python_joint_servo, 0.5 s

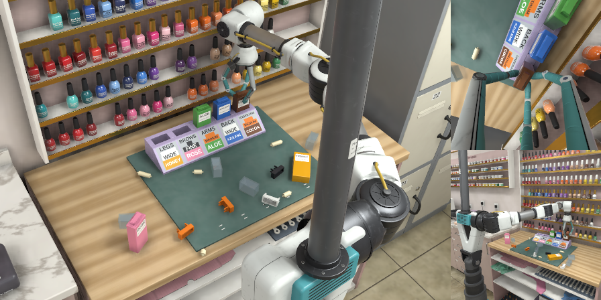R joints 103 34 -105 46 101 -86 16, 759 -428 112, 2 -1 -100, 100 -9 2, 23, tips 0 -23 199, 11 11 197, -10 12 197. Torso joints 288. Base. Camera -329 477 1192, 58 -45 -68, -59 -81 4
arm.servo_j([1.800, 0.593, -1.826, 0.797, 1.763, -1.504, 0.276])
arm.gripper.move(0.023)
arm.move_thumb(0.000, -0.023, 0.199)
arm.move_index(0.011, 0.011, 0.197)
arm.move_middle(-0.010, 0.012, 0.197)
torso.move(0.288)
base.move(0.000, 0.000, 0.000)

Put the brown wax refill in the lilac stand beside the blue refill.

arm.servo_j([1.800, 0.589, -1.825, 0.790, 1.763, -1.509, 0.273])
arm.gripper.move(0.036)
arm.move_thumb(0.000, -0.030, 0.199)
arm.move_index(0.020, 0.015, 0.198)
arm.move_middle(-0.019, 0.015, 0.198)
